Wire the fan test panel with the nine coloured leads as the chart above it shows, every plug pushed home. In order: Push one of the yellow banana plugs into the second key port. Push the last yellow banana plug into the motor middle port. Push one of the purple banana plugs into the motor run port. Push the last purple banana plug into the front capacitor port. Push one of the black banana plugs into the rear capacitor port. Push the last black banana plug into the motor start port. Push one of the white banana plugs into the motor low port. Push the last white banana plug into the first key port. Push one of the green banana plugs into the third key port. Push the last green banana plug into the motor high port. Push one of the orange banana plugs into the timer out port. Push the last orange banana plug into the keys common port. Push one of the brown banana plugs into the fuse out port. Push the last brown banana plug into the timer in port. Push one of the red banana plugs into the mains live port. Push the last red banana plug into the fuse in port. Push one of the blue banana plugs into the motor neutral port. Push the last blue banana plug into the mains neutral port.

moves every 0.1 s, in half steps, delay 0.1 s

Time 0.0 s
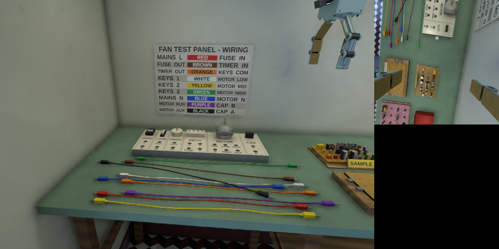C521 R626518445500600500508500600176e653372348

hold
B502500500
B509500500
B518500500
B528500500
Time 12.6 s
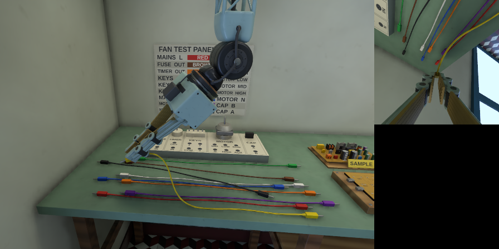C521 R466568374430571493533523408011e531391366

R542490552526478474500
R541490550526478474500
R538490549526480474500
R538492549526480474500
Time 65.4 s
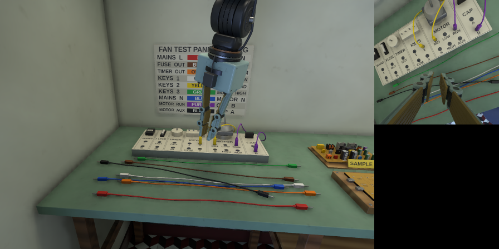C521 R514568407486598517574522436020e541374354

R427504512481522532500
R429506511481524532500
R428506509483524531500
R428506509484522533500
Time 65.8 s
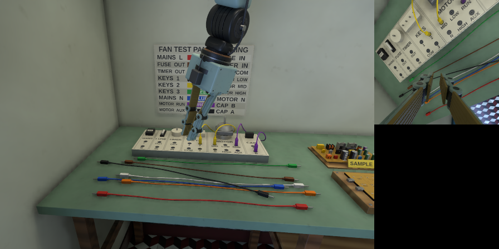C521 R500569408470595508558525422020e541378359

R430508509484522533500
R430508509484522533500
R429508507484522533500
R429510507484522533500
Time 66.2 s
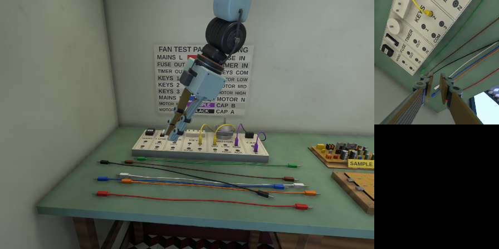C521 R485570409453588503539524411020e540385365

R427510507485522535500
R423510507485524535500
R421510508485524535500
R419512509486522534500
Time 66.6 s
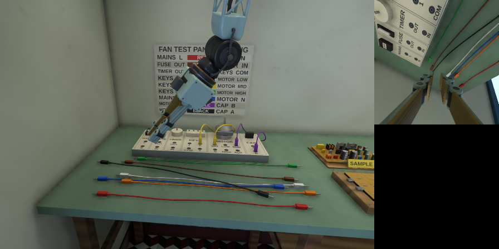C521 R470572410436577502519519404020e537394371

R414516509486522534500
R412530507486522534500
R412546507486524534500
R429566507485526530500
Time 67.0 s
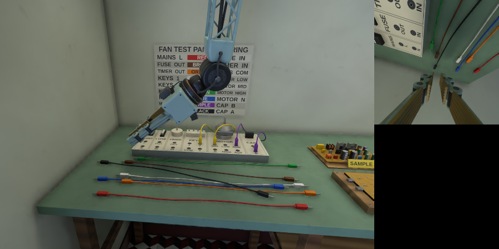C521 R453577411422562506502511401020e531407378

R452580505486526528500
R473578503489520520500
R488560503495512513500
R496534502
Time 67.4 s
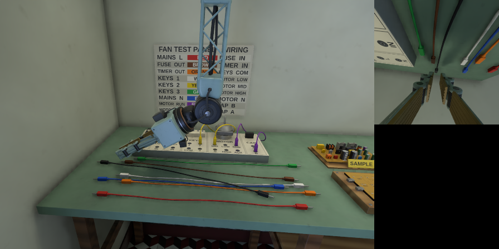C521 R443591412415551512486500401020e522429386

hold
R501504502
hold
R500502500
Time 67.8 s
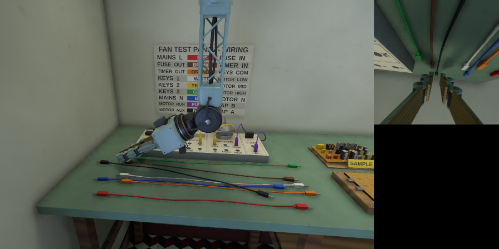C521 R443594412414549513485500401020e522435388

hold
R497500499
R484500503
R466500506
R446500510
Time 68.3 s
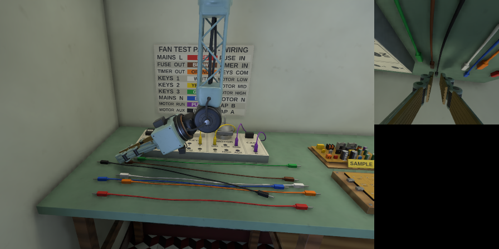C521 R442594412414550513485500401020e521435387

R438502512
R441512510
R453522507502500499500
R472524506
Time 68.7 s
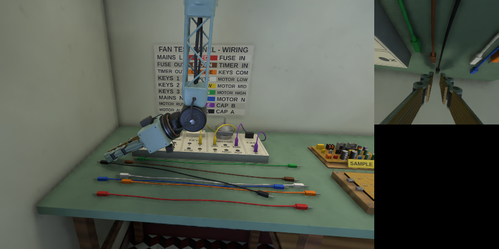C521 R430595414414550512486499401020e513437384

R490518502
R501512502
R500508500
R500506500
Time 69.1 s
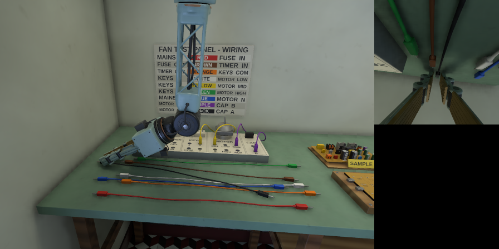C521 R427599415414550513486500401020e510441384

hold
R500504500499500498490
R499504498499500498490
R499504498499500498490
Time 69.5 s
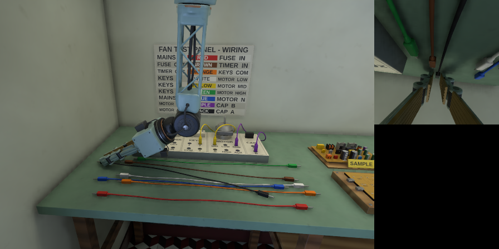C521 R427599415414550513486500401016e510441384

R499504498500500500488
hold
hold
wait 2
R501486497
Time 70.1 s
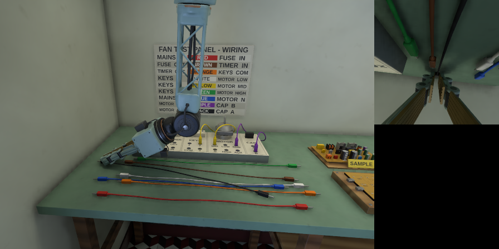C521 R427599415414550513485500401011e510441384

R504466498501498497500
R516434497506492493500
R531412495511484484500
R550404494515476478500
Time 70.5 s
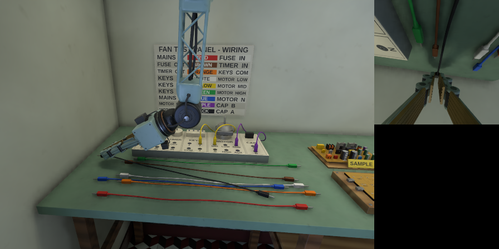C521 R429590414415552512488504401011e511434383

R562410493518474475500
R575426498517474473500
R586442502518476471500
R591460509518476471500
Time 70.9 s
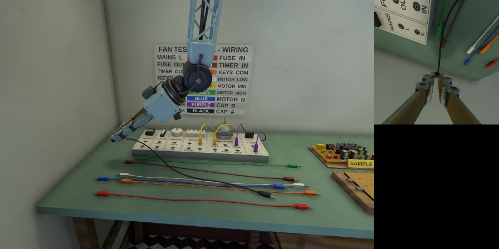C521 R442573413423564506506517402011e521410375

R592474512518478471500
R588484512519478468500
R588490512519478468500
R586492513518478466500
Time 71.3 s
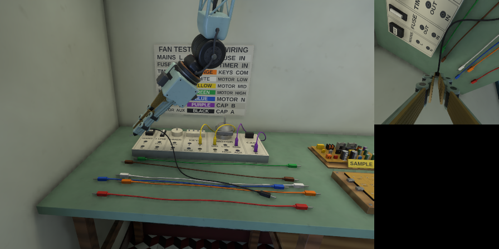C521 R461568416436577505526528408011e531396370

R582494515519480468500
R582494513521480467500
R582492513521480467500
R579492512521480467500
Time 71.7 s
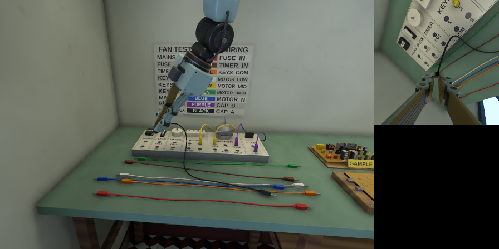C521 R477566418451587509545534417011e536387365

R579494512519478468500
R581494511519478468500
R579494512519478468500
R579494512521478469500
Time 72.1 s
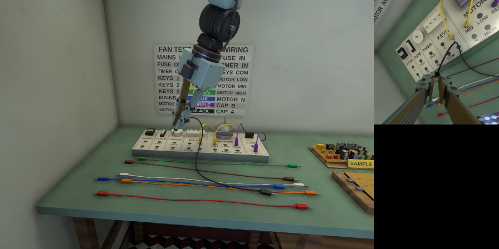C521 R494565421467593515564534431011e539380361

R581496511521478469500
R585494511521478469500
R587494510520478470500
R593496508520478470500
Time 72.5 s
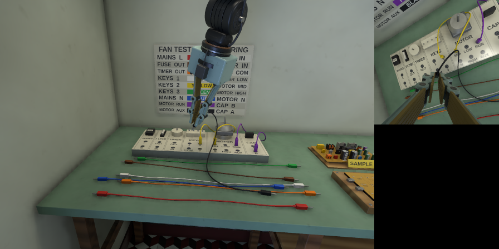C521 R510562424482595524580529448011e542376357

R597498508520478470500
R604498510522476471500
R608500508520476472500
R617496513523476473500
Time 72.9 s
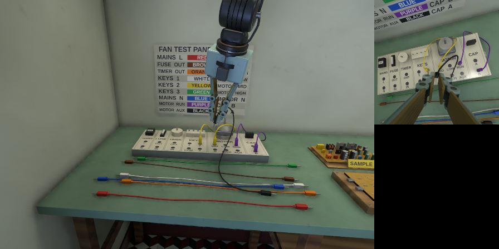C521 R528560427494593535592519465011e547372355

R623498512521478473500
R616510517518482475500
R606532518512484477500
R576564515507484482500
